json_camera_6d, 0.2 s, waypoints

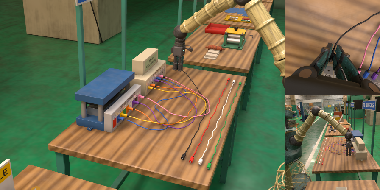R 227 -175 2261, -2 91 42, -42 37 -83, 13. Base. Camera 1715, 2 -91 -42
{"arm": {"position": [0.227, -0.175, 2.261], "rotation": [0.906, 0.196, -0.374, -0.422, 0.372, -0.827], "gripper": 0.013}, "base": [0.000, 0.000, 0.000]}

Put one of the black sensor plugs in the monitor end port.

{"arm": {"position": [0.198, -0.167, 2.276], "rotation": [0.927, 0.184, -0.327, -0.374, 0.381, -0.846], "gripper": 0.000}, "base": [0.000, 0.000, 0.000]}
